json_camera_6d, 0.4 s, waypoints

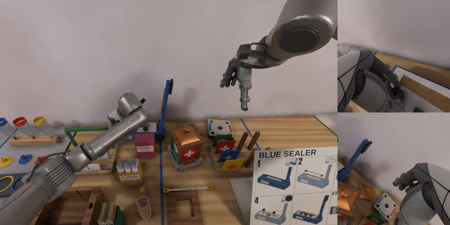R 192 -56 464, 0 76 65, -10 -64 76, 104, tips 9 -10 133, 25 112 135, 7 113 135, -11 113 131. L -241 78 810, 1 76 65, 88 30 -37, 19, tips 16 -33 134, 26 -69 135, 6 -67 134, -11 -45 61. Base. Head -6 40. Camera 668, 0 -76 -65
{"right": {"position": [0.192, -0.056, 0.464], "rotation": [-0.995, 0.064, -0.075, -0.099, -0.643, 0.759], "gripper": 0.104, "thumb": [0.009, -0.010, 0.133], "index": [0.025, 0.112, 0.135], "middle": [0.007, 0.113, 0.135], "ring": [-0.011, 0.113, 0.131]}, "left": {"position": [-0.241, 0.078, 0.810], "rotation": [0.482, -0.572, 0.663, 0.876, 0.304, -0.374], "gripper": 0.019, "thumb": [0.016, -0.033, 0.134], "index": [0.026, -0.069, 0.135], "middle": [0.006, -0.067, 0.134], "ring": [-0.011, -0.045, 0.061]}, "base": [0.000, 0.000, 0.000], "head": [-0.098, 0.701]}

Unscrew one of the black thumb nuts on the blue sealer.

{"right": {"position": [0.191, -0.056, 0.464], "rotation": [-0.995, 0.065, -0.075, -0.099, -0.643, 0.759], "gripper": 0.104, "thumb": [0.009, -0.010, 0.133], "index": [0.025, 0.112, 0.135], "middle": [0.007, 0.113, 0.135], "ring": [-0.011, 0.113, 0.131]}, "left": {"position": [-0.241, 0.076, 0.810], "rotation": [0.723, -0.445, 0.528, 0.691, 0.470, -0.549], "gripper": 0.022, "thumb": [0.016, -0.031, 0.134], "index": [0.026, -0.070, 0.135], "middle": [0.006, -0.069, 0.134], "ring": [-0.011, -0.044, 0.062]}, "base": [0.000, 0.000, 0.000], "head": [-0.098, 0.701]}
